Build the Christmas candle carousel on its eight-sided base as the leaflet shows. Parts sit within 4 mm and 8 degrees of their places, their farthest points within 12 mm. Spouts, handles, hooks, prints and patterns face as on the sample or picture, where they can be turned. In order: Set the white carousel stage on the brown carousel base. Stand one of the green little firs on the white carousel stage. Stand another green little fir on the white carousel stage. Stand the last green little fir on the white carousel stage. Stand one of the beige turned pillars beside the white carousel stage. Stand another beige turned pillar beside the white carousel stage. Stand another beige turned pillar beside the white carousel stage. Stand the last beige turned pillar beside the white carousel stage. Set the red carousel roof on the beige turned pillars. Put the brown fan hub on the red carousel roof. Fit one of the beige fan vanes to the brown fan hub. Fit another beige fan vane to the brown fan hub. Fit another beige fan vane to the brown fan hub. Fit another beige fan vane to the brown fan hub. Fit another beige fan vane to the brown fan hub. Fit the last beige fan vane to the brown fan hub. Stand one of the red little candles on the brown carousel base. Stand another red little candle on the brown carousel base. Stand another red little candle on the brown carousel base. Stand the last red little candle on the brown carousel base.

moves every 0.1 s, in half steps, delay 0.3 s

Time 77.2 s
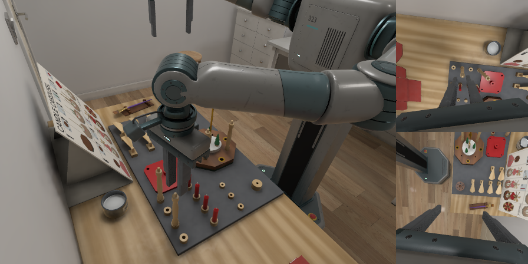C538 R478575490500600500412500453128e495534570 L493615342500600501427500568027e578551345

hold
L504498500
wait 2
L502512501
L500526500
L500538500
L502540501
L502528501
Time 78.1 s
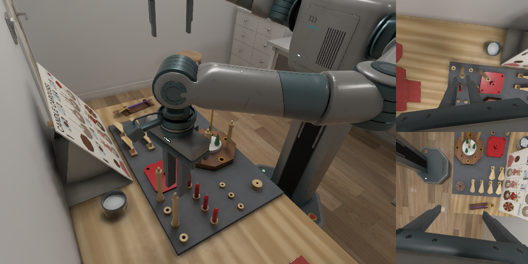C538 R478575490500600500412500453128e495534570 L492617342500600500427500568027e579551345

hold
hold
L504500500
hold
hold
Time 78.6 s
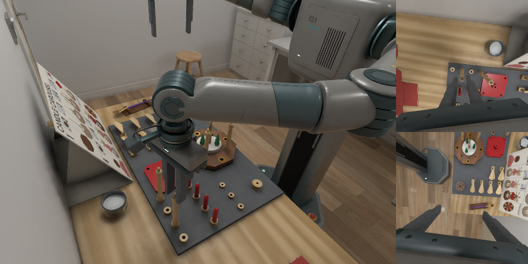C538 R478575490500600500412500453128e495534569 L492623342500600500427500568027e578554345

hold
L504498500500500500474
hold
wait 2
L504494500
L504482500
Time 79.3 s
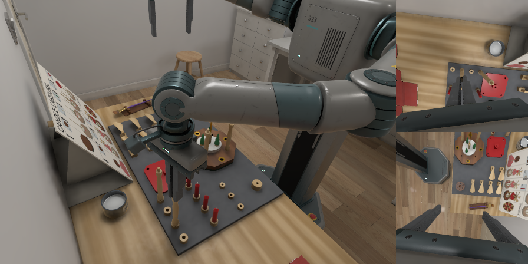C538 R478575490500600500412500453128e495534569 L492623342500600500427500568007e578555345

L504468502
L505454507
L510444516
L519432538
L530420561
L538410583
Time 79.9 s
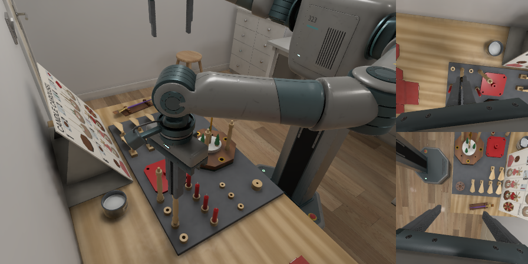C538 R478575490500600500412500453128e495534570 L492620342500600500427500568007e578553345

L544406597
L547406605
L548406608e505446503
L547408609
L546410611
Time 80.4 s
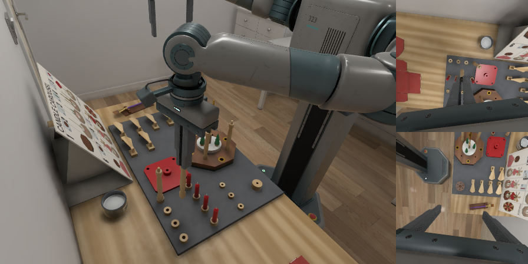C538 R478575490500600500412500453128e495534570 L497604354499600500427500568007e582545342

L544412615
L544414617
L543416618e485426535
L540418619e484420541
L539418621
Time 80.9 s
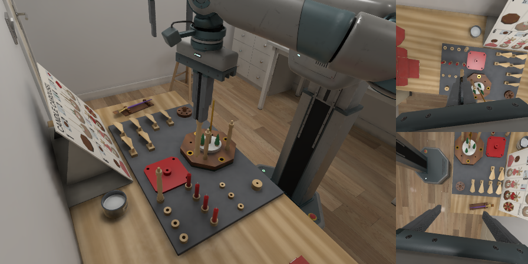C538 R478575490500600500412500453128e495534569 L506587375499600500427500568007e583534342

L538422623
L536428624
L533438620
L530460612
L528486603
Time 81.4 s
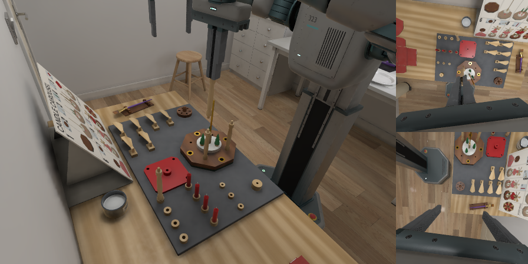C538 R478575490500600500412500453128e495534569 L513570399500600500427500568007e580520350

L525526590
L522560579
L517594566
L515616552
L514634540
